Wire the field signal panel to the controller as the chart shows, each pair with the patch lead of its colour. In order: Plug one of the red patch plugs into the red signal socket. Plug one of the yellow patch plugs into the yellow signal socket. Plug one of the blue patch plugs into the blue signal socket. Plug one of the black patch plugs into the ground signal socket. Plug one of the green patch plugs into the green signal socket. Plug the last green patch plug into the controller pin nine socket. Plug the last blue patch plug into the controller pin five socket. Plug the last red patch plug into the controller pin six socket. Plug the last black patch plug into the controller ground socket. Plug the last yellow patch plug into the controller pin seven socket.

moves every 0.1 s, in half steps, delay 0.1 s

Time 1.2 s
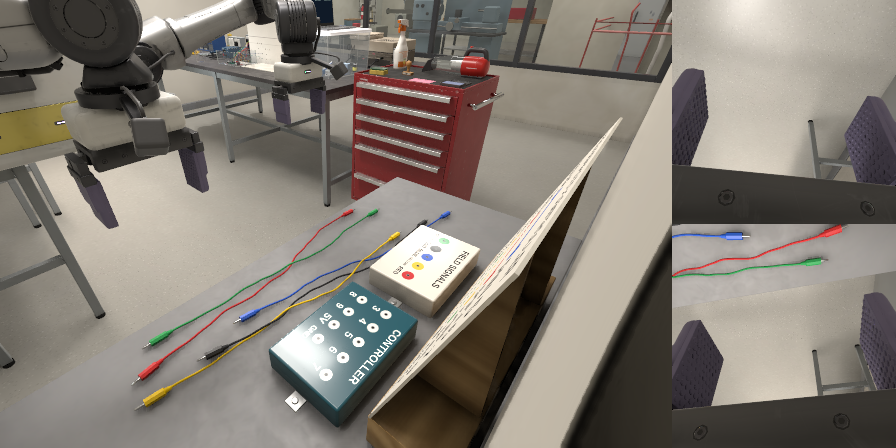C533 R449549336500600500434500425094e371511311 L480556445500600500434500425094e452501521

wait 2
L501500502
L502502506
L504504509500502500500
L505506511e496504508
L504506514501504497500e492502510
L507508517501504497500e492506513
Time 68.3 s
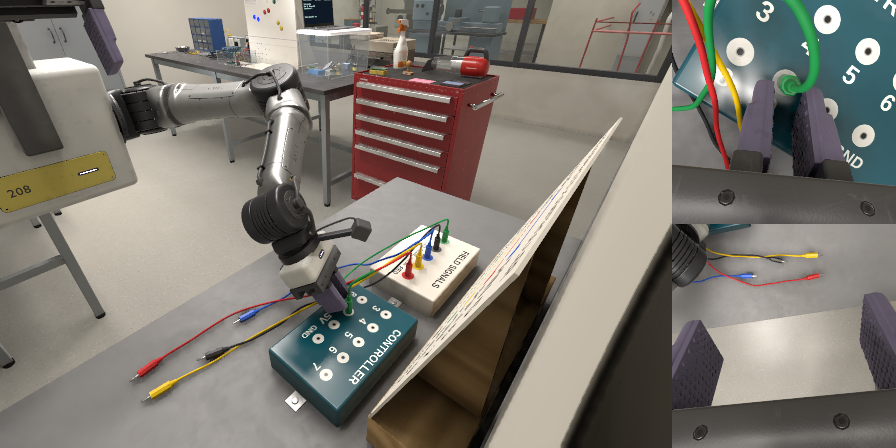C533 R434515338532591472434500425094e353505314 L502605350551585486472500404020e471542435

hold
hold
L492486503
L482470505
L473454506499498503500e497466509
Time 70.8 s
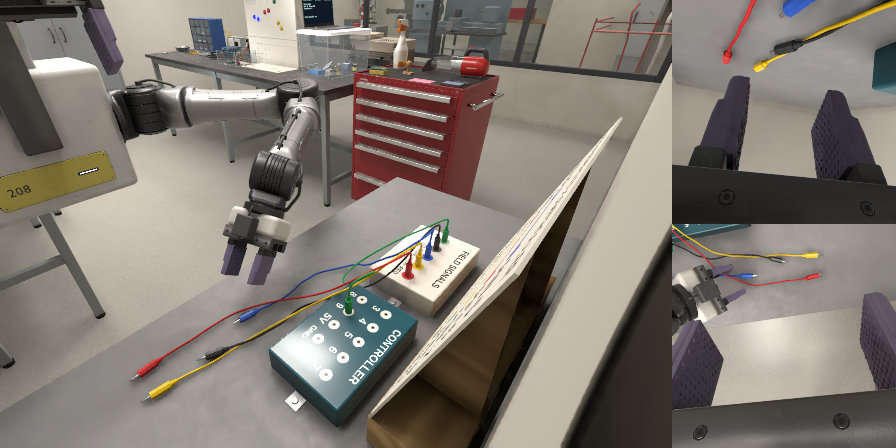C533 R434515338532591472434500425094e353505314 L461600358472574439591500458044e477555466

hold
hold
hold
L501504497497508502475
L500510493493518504500
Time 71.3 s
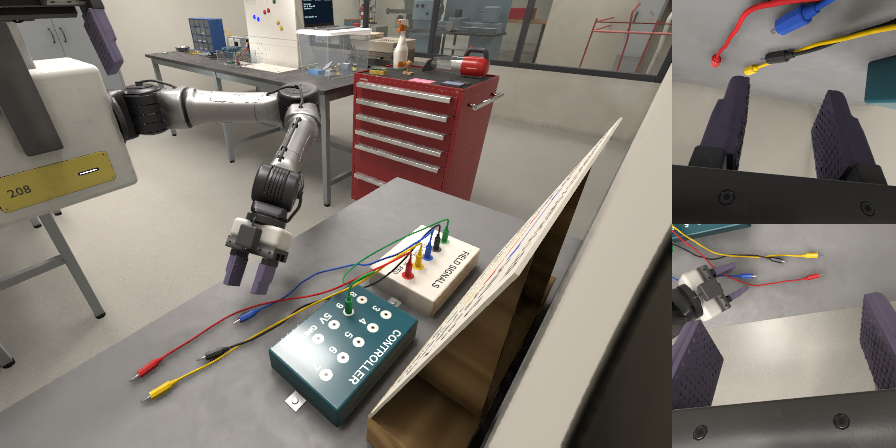C533 R434515338532591472434500425094e353505314 L461604357473572436592500461044e477557467

L500512493488526508500
L498512494486530507500
L498514497485532510500
L498514497484532513500
L499514498484532513500
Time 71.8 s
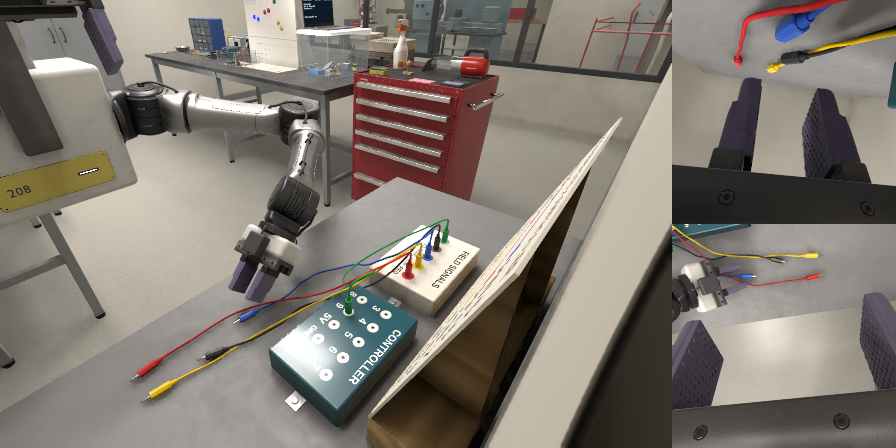C533 R434515338532591472434500425094e353505314 L461607355454563437581500441027e476567465

L500516500486532512500
L499522503491526511500
L499528503494518509500
L498528501496510505500
L500526500498504501500
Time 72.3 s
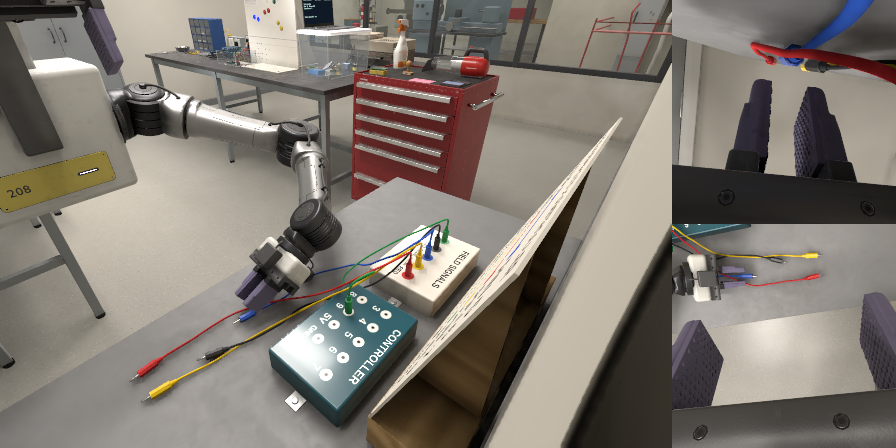C533 R434515338532591472434500425094e353505314 L461612356434551445564501423019e474578460

hold
L500506500
hold
L500502500500500500481
L500500500
hold
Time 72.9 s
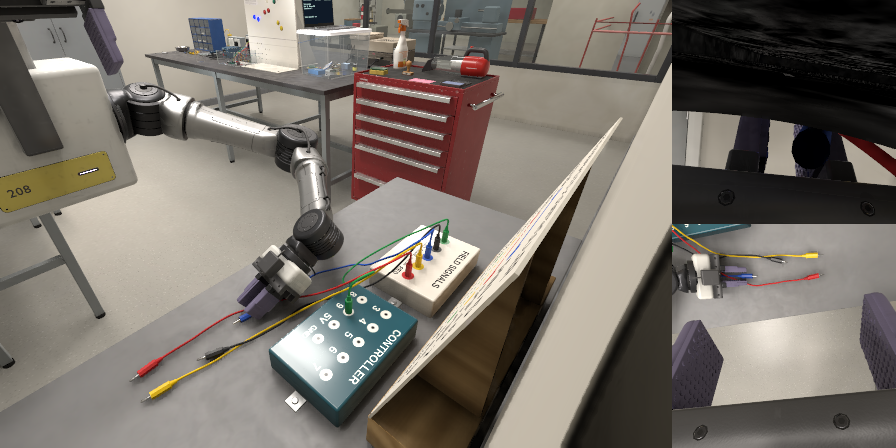C533 R434515338532591472434500425094e353505314 L461615356433550446563501422019e474581459

hold
hold
hold
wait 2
L500484500e504484499
L500466500502502496500
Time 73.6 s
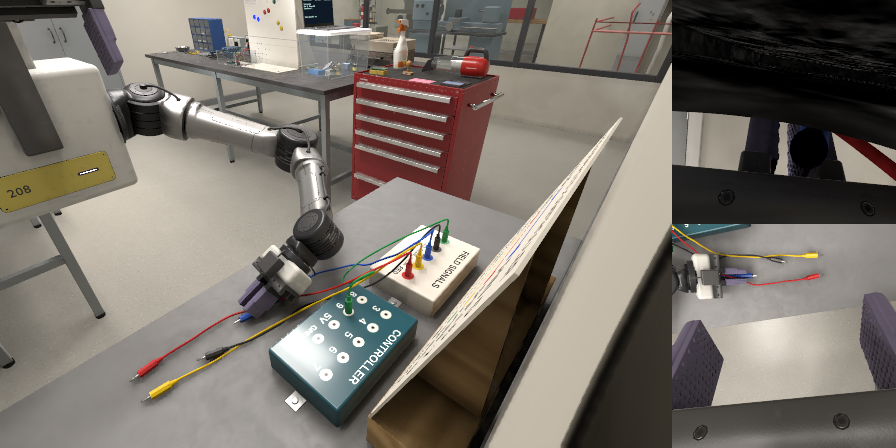C533 R434515338532591472434500425094e353505314 L461615356433550446563501422010e474581459

L505444497508508487500
L511432491515516480500
L525426481523526466500
L538434474528534455500
L550444471529536449500
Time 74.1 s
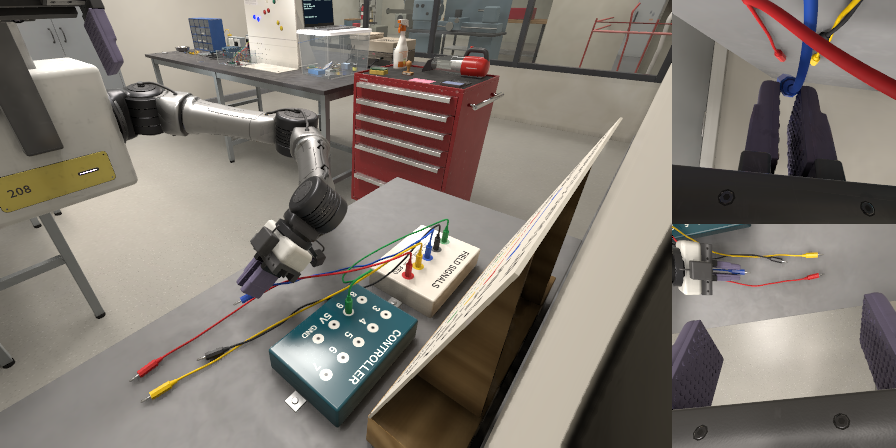C533 R434515338532591472434500425094e353505314 L464600353437568462551500414010e476568453

L555458470527536446500
L558470471523536444500e468426406
L558476471519536442500
L559480473513536441500
L555484475510536440500
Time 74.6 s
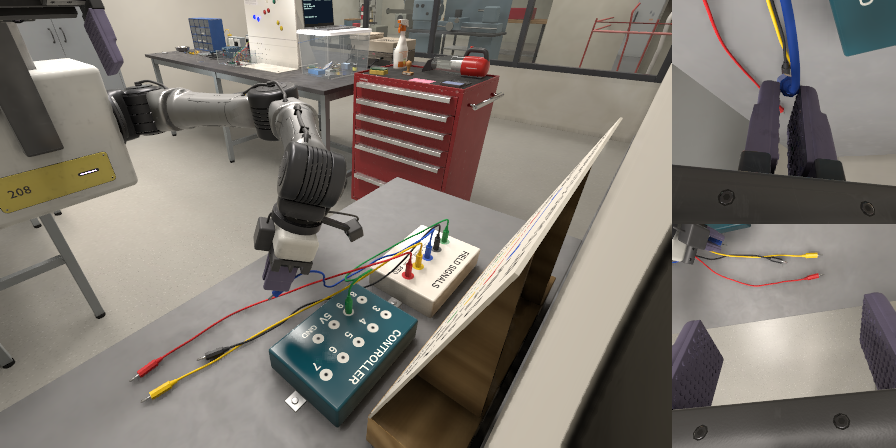C533 R434515338532591472434500425094e353505315 L479590346472596494522501402010e469548428

L555490478506536441500
L555494478503538440500
L556500479499538441500
L556506479494536441500e501482504
L557522481493532447500e503492512
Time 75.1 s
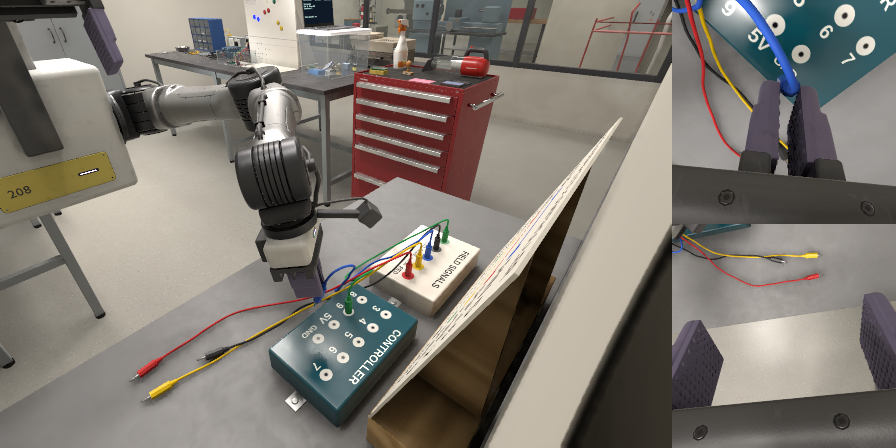C533 R434515338532591472434500425094e353505315 L493588340523597498490501401010e464540420

L554532483492528455500
L543544485493520471500
L531546489494512484500
L521540491
L513530494
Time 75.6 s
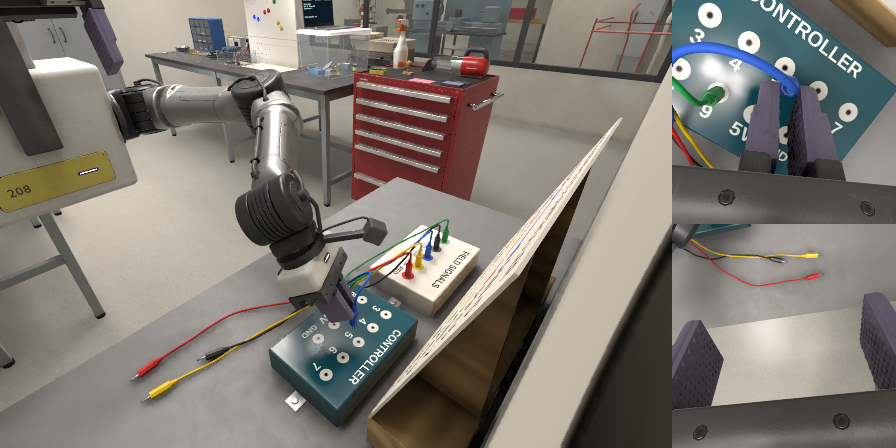C533 R434515338532591472434500425094e353505314 L504597336548587487472501404010e465543421

L507516496
hold
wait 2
L500502500
hold
L502506499499500498500
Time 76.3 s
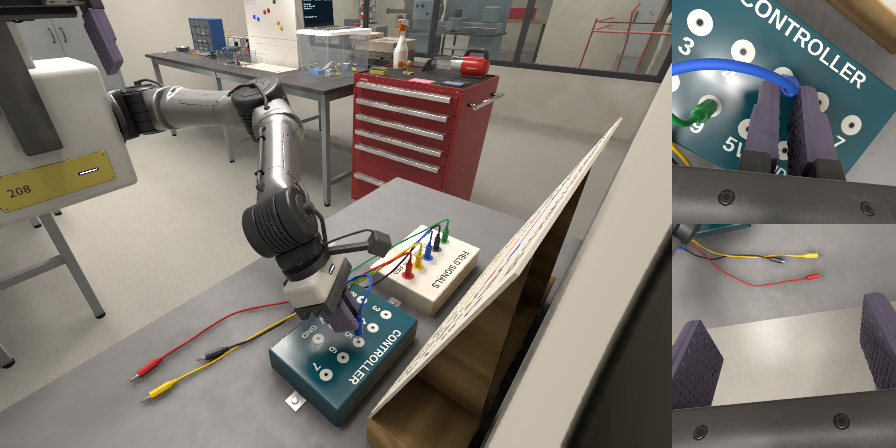C533 R434515338532591472434500425094e353505314 L505600335548587486472501404010e465546420

L502508499
L500510500
L500508500
L500510500
L500512500
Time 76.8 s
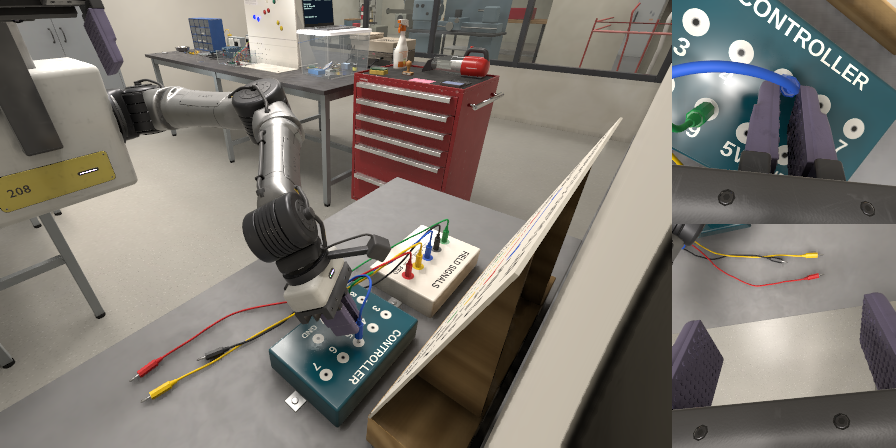C533 R434515338532591472434500425094e353505314 L506602335549586486472500404010e465547420

L499514498
L500516500
L498516501
L498516501
L497520502
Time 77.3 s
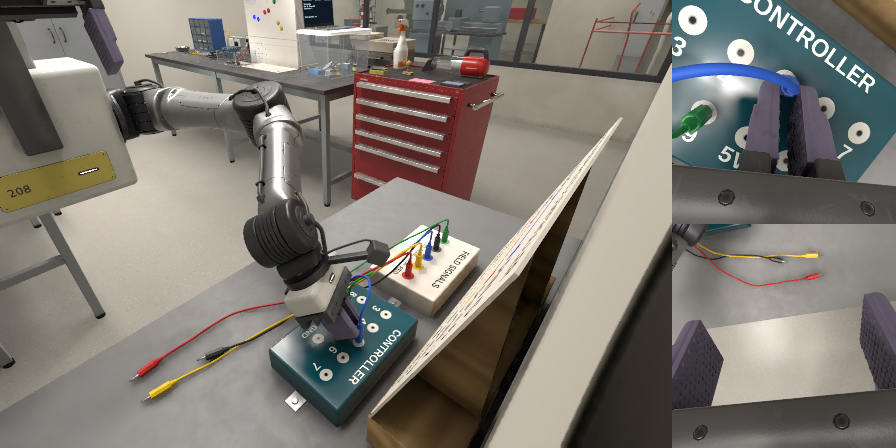C533 R434515338532591472434500425094e353505314 L506604335549586486472500404010e465548420

L497522502
L497520502
hold
hold
L498508501
L498502501502500503514
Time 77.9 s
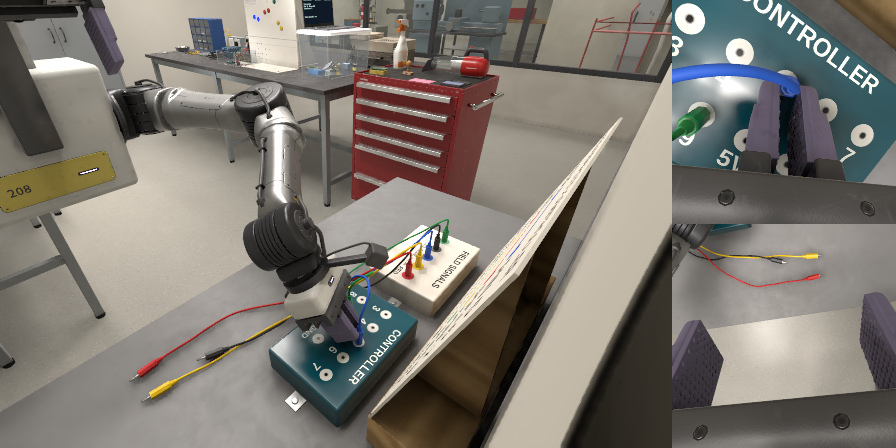C533 R434515338532591472434500425094e353505314 L506605335550585485472500404010e466549420

L498502501502500503510
hold
hold
hold
hold
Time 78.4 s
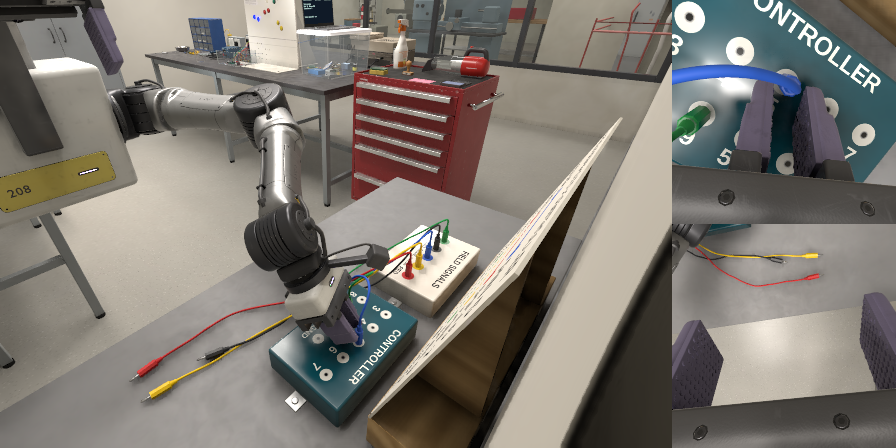C533 R434515338532591472434500425094e353505314 L505605335549586486472501404020e465549420

L502498499
hold
hold
hold
L492486503e501484504
L484470506e501470509
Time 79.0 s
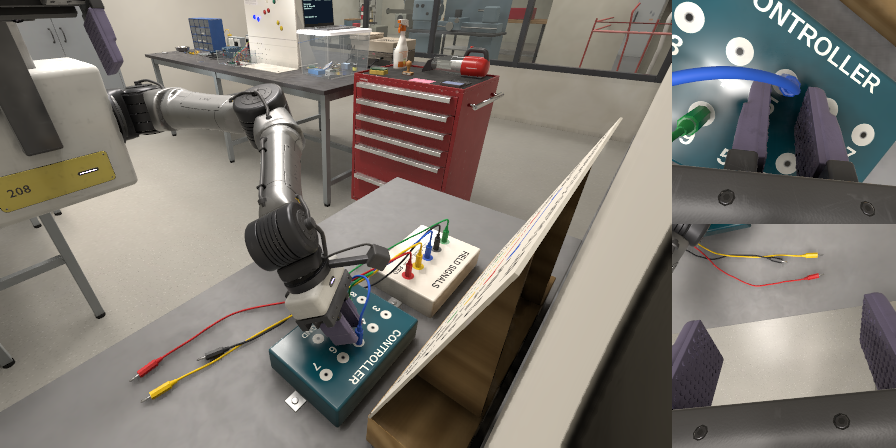C533 R434515338532591472434500425094e353505314 L506605335548586486472501404020e465549420

L474452508499498503500
L465446509502494506524
L447436507504486517500
L430434503504476528500
L413448500506468542500
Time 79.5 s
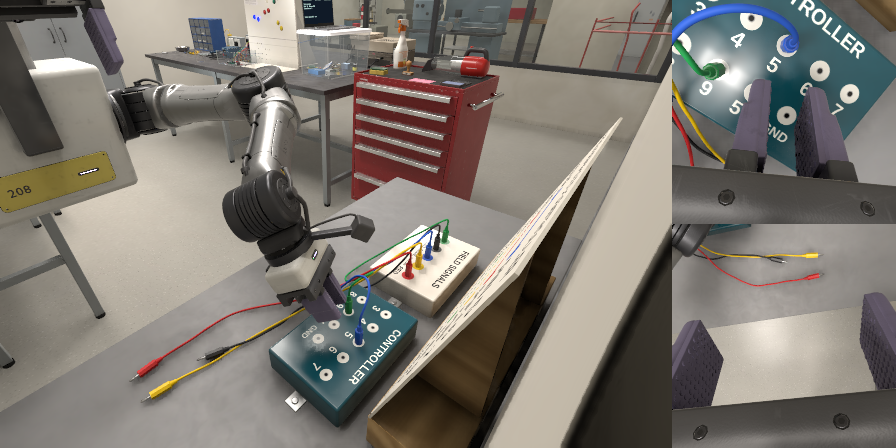C533 R434515338532591472434500425094e353505314 L498593337544589489477500403020e465540422

L407468497506462549500
L403484495502460554500e488500479
L403490495499458556500
L407496497495458554500
L410500498491458554500
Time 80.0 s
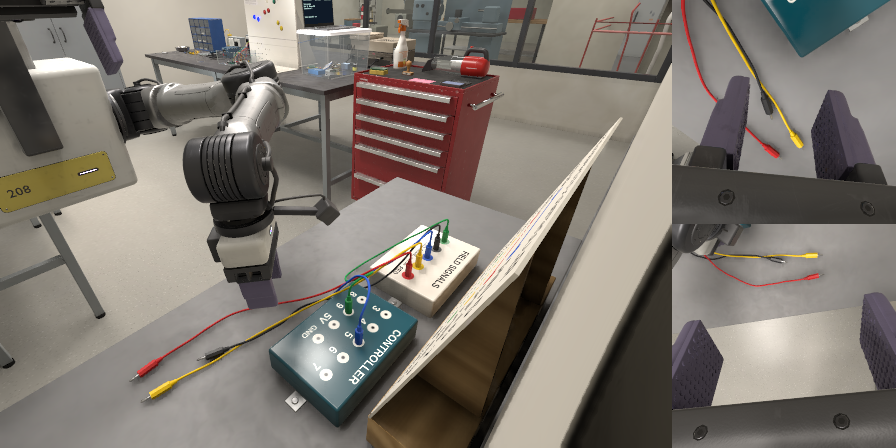C533 R434515338532591472434500425094e353505314 L474584337505600500509499400044e463538418

L408500499485458553500
L410500498482458553500
L410502498478458551500e529534550
L412506499475458548500e530540559
L414514497471458546500
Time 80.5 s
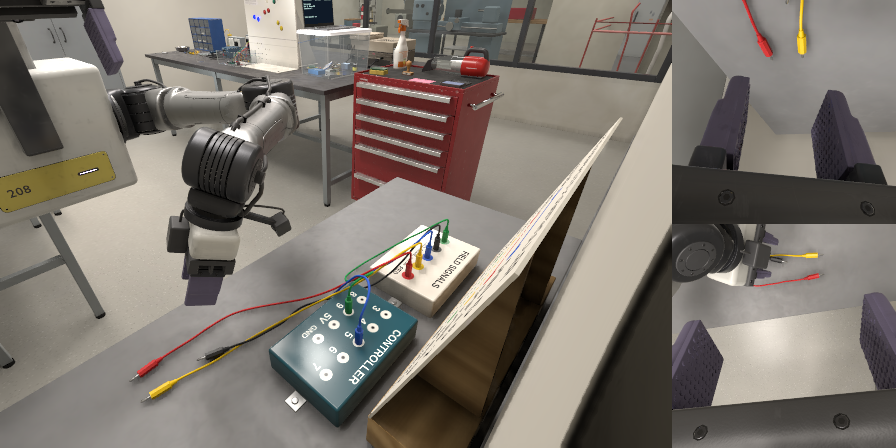C533 R434515338532591472434500425094e353505314 L451584336464591481545499411044e468546426

L420524496468458546500
L431540491466460542500
L445554486465462538500
L466564482470470530500
L485564481477478520500
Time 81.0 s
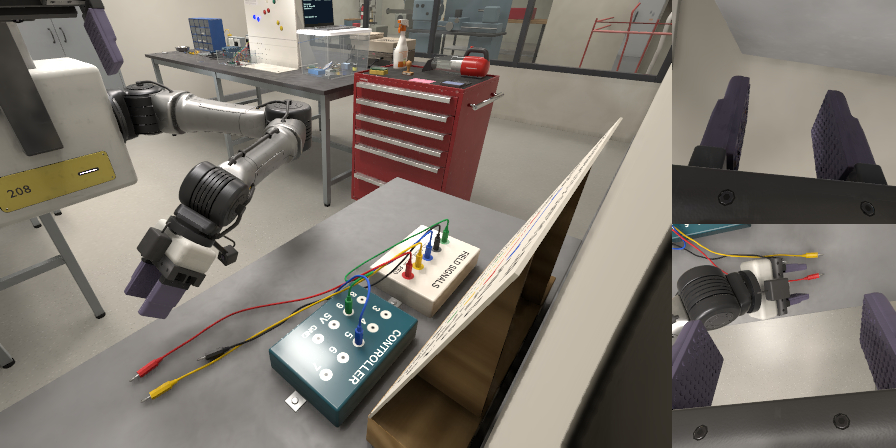C533 R434515338532591472434500425094e353505314 L432592334448564443574499433044e474562440

L495560482484484513500
L499548484490490507500e494532499
L501528490
L501510497
hold
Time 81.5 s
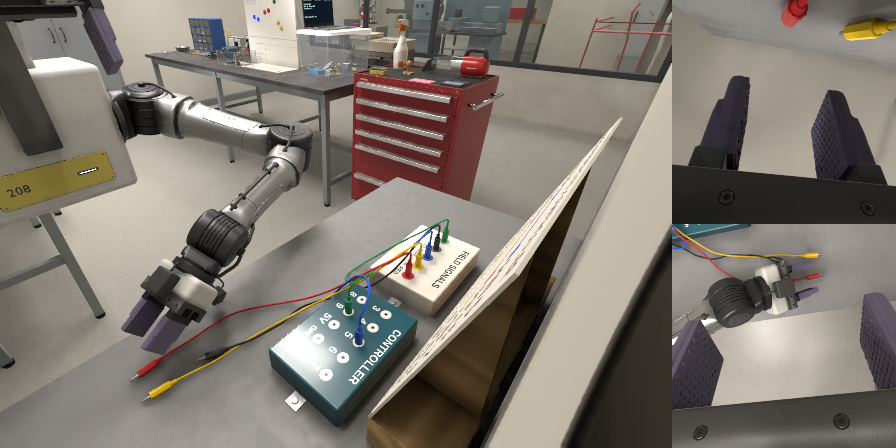C533 R434515338532591472434500425094e353504314 L430605330450550429582500442044e473573442

hold
L496516498500504500475
L491534494500506500500
L491546494500506500500
L496544498500506500500
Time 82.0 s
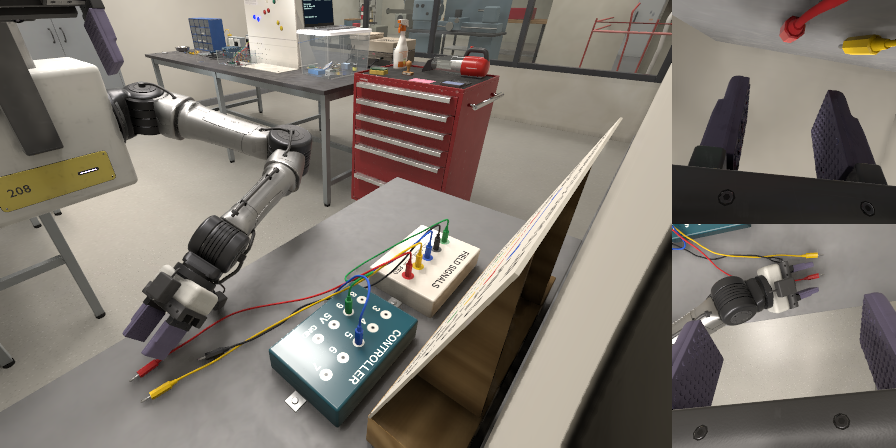C533 R434515338532591472434500425094e353504314 L429608330449550430581500441044e472576441

L500536500
L501526502
L500512500
L500506500
L500504500500500500481
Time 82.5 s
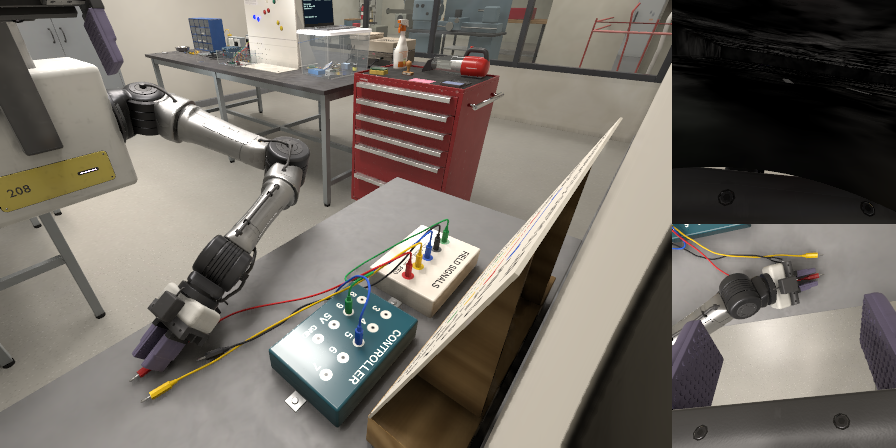C533 R434515338532591472434500425094e353504314 L428616330447550432579500439020e470582440

hold
hold
hold
hold
hold
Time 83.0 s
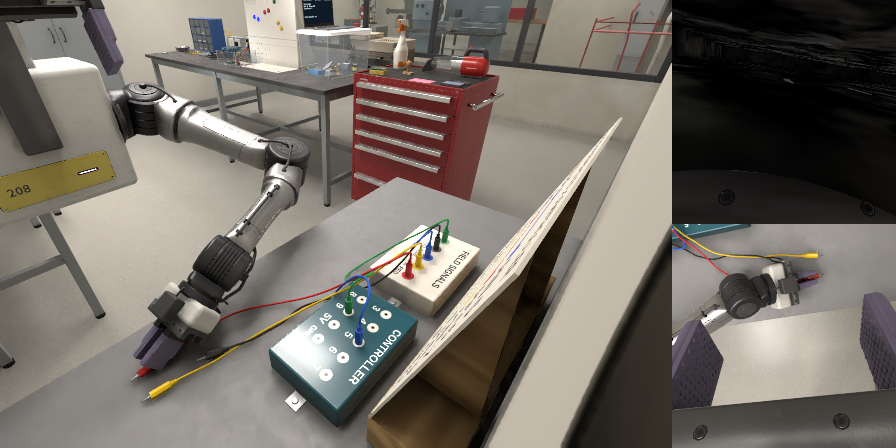C533 R434515338532591472434500425094e353504314 L428616330447550432579500438010e470583440

L502488499502500499500
L502470499503502498500
L505444497507506493500
L515432497514514488500
L539426493524524479500
L563430494532534469500
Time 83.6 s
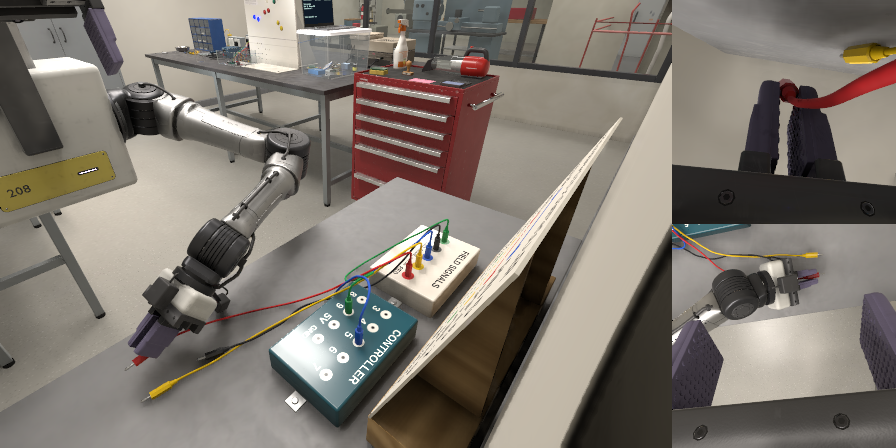C533 R434515338532591472434500425094e353504314 L430607329446556437576500435010e471575438

L579442493534538461500e484412433
L585458494533542456500e474416426
L586472495531542453500e465430422
L586476495527542451500e459434424
L584482496524542450500
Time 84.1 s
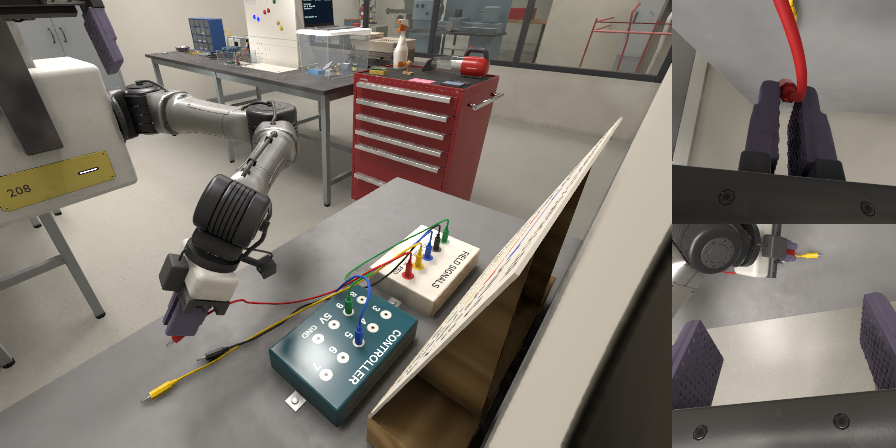C533 R434515338532591472434500425094e353504314 L449593328456586474550500413010e467555421

L584482499520542448500
L582484500515542444500
L582486500512542442500
L582488503507542442500
L580490504503542443500
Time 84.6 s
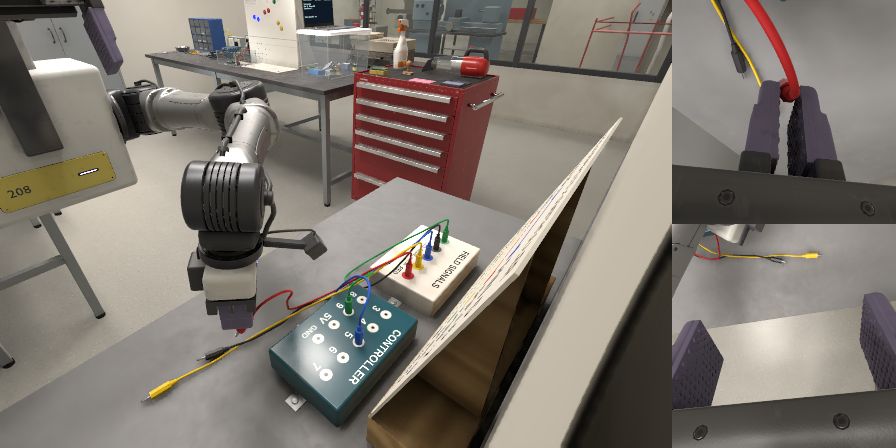C533 R434515338532591472434500425094e353505315 L470589328496600499514500401010e457543408

L582500508499542445500
L582508508496540447500e517480529
L575524505494532456500e518494531
L564532503492524467500
L549544498495516482500
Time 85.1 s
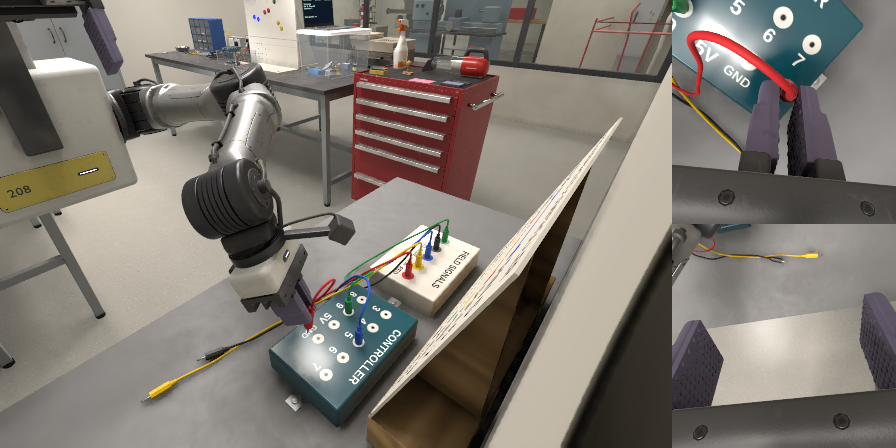C533 R434515338532591472434500425094e353505314 L491589329540591492479500402010e460539413

L537542497498508489500
L524536496
L515526497
L508514497
hold
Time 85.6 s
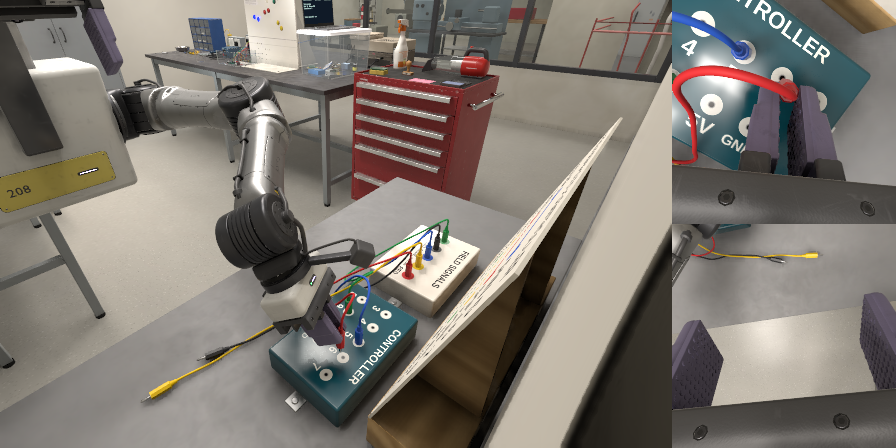C533 R434515338532591472434500425094e353505314 L500599328548587487472501404010e461545414

hold
hold
L503500501
L503504501
L502506499502502499500
L500508500
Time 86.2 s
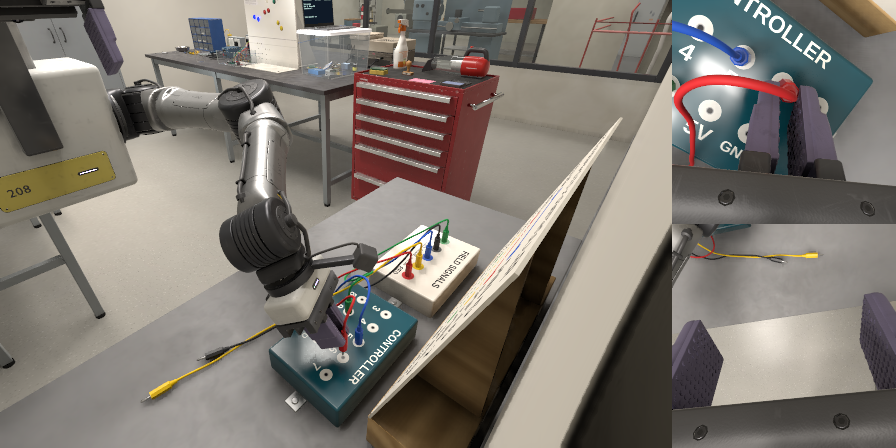C533 R434515338532591472434500425094e353505314 L501600328548587487472501404010e461546413

L500508500
L501510502
L500510500
L500512500
L500512500
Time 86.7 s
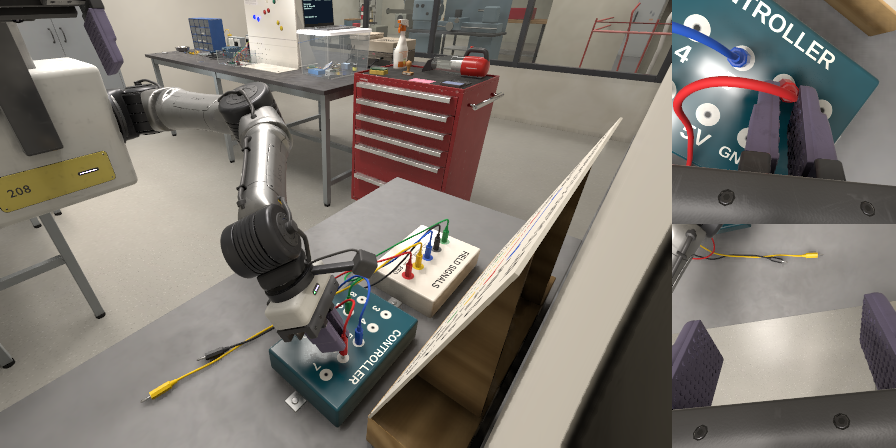C533 R434515338532591472434500425094e353505314 L501602328548587487472501404010e461547413

L500514500
L500516500
L500516500
L498518501
L497522502
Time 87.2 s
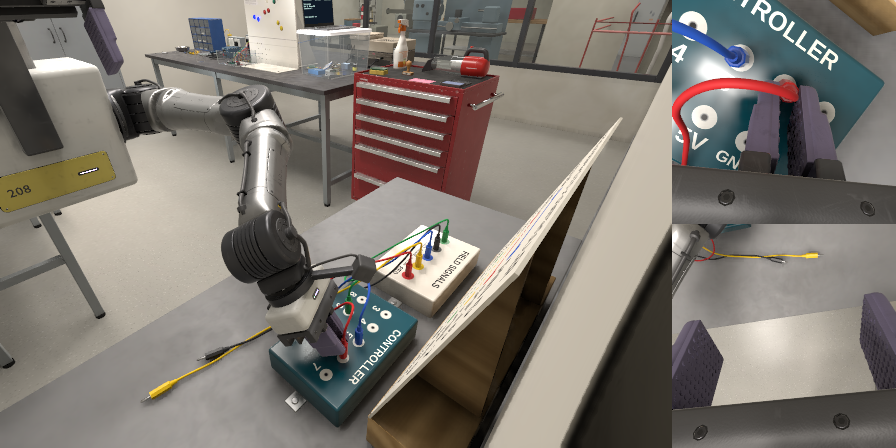C533 R434515338532591472434500425094e353505314 L501604328549586487472501404010e461548413

L497520502
hold
hold
L498508501
L498502501502500503515
L500500500502500503510
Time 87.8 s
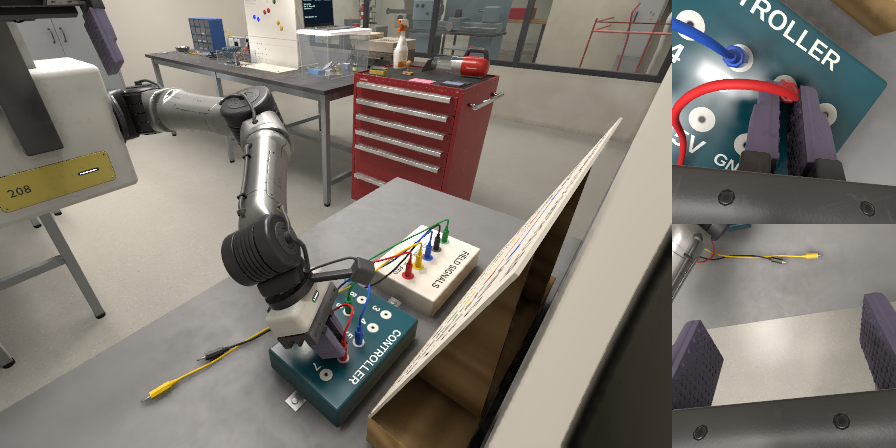C533 R434515338532591472434500425094e353505314 L501605328549586486472501404010e461549413

hold
hold
hold
hold
hold
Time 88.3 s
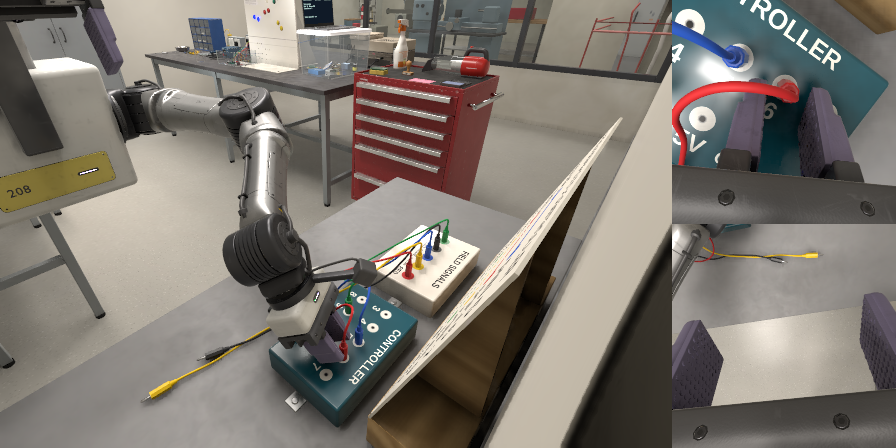C533 R434515338532591472434500425094e353505314 L501605328548587487472502404025e461549412

hold
hold
hold
L492486503e501482504
L483470504
L474452508499498503500
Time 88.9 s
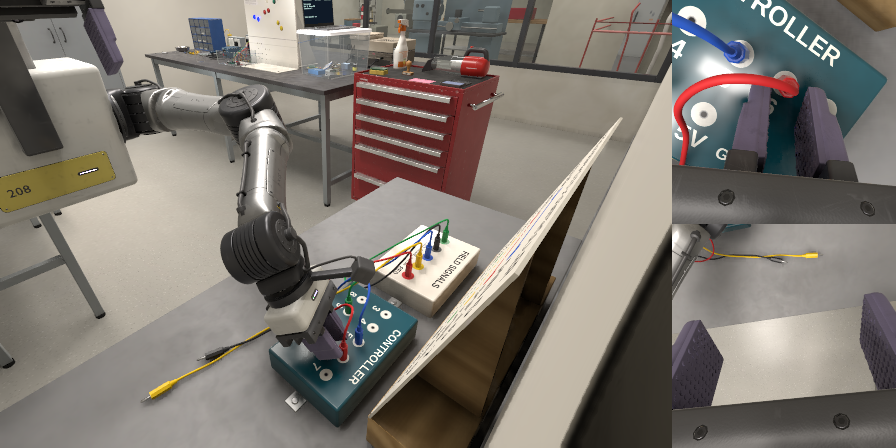C533 R434515338532591472434500425094e353505314 L499603329548587487472502404020e461548413

L465444509501494509524
L453434512506482523500
L441434513510470539500
L435448515507464550500
L433466516503462555500e494492494
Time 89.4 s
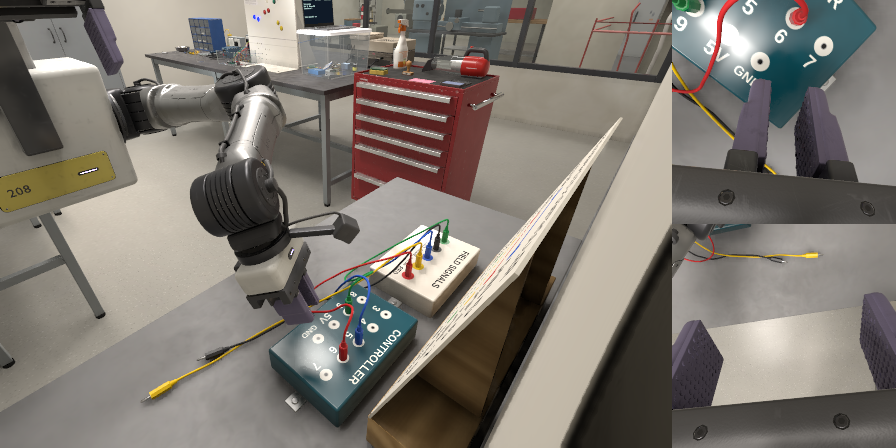C533 R434515338532591472434500425094e353505314 L488588331531595497486501401025e460539414

L433482518502460557500
L432488517499460556500
L431496515493460558500
L432498514489460555500
L436502516486460555500
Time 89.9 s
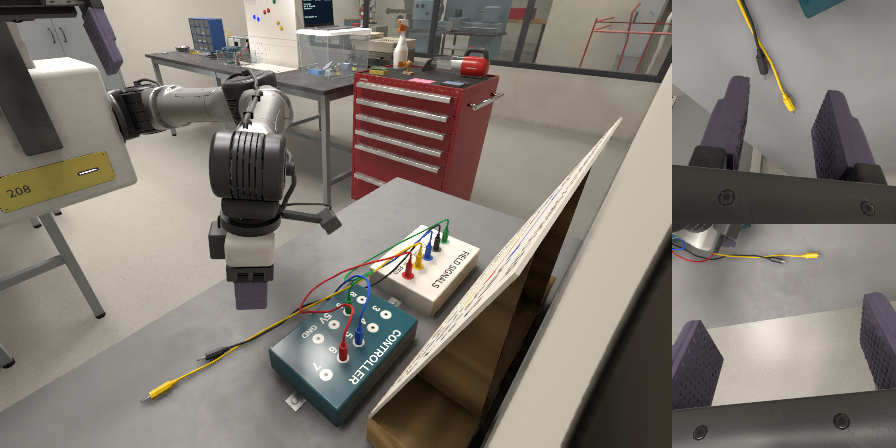C533 R434515338532591472434500425094e353505314 L470584335483598496521500402044e462541416

L437506513481460554500e539542565
L438516512478458553500e539550580
L443524512474458551500
L457540507470460549500
L469552501466460547500
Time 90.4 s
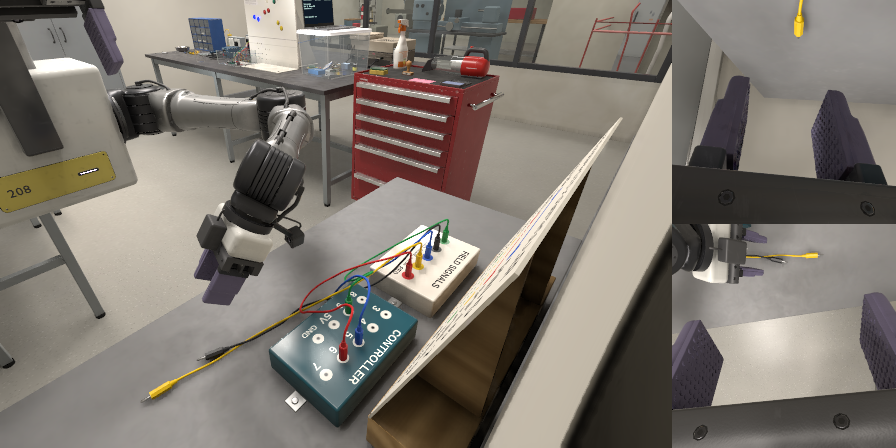C533 R434515338532591472434500425094e353505314 L455587339448579466554500416044e472552433

L487562494467464541500
L499566491472470533500
L505562489480478521500
L503550491488486511500
L503528493493494504500
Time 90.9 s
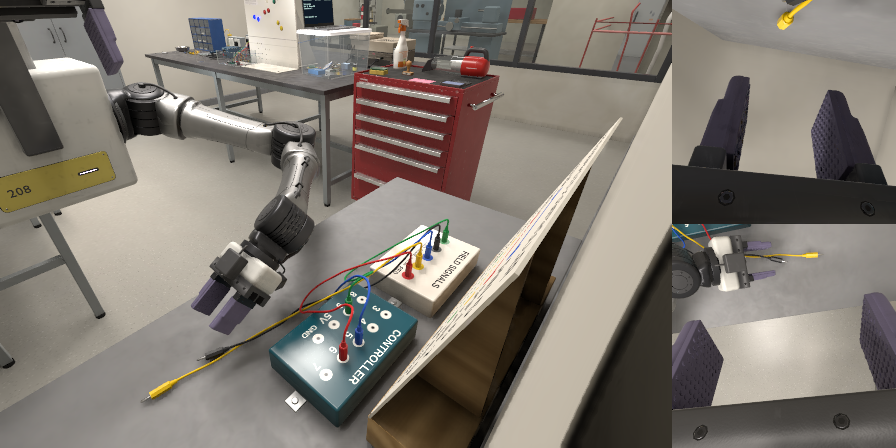C533 R434515338532591472434500425094e353505314 L453602337443552437574500433044e474574447

hold
hold
hold
L496506498503508498472
L494512494507518496500e496492472
L493516493509526492500
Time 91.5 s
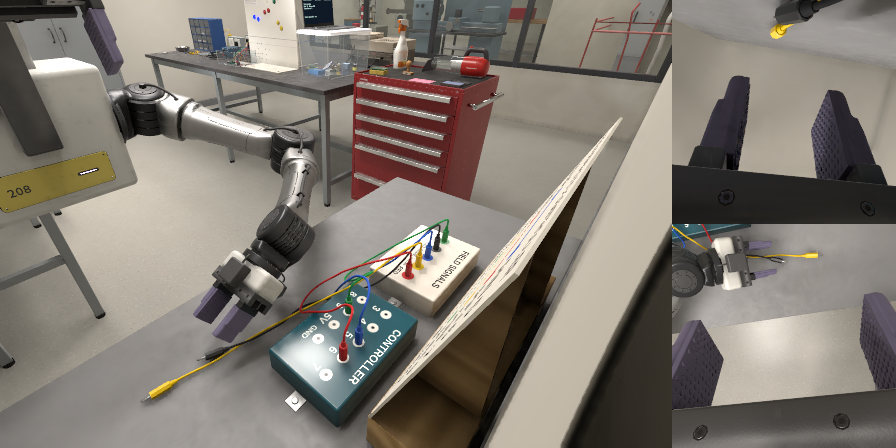C533 R434515338532591472434500425094e353505314 L453605337442551436574500432044e473578447

L495516496509532489500
L494516499511534488500
L496520501511534488500
L497524499508528490500
L498528501504520492500
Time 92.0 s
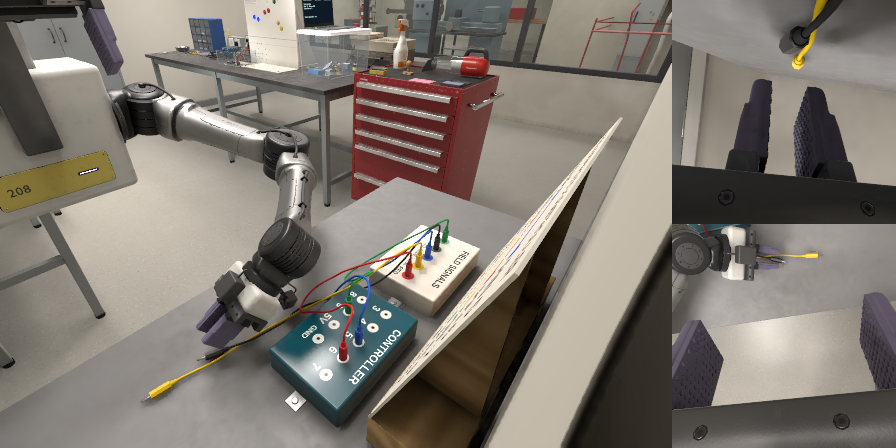C533 R434515338532591472434500425094e353505314 L451609336432561459553501415016e470576435

L498528501
L498526501
L500518500
hold
hold
